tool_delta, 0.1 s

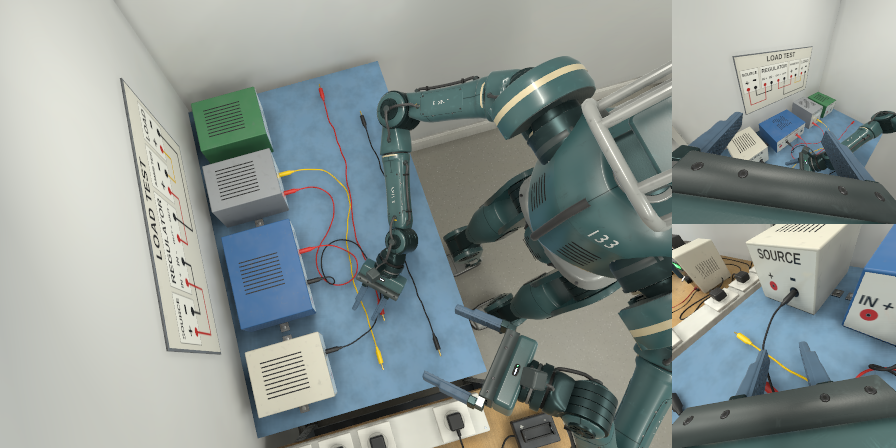R 12 1233 129, -41 57 -71, -87 -2 49, 42. L 135 795 30, -85 30 43, 49 18 85, 110. Base. Camera 1291, -5 96 28, 100 5 0

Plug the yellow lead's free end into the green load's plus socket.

R516457526509500494500 B500500500
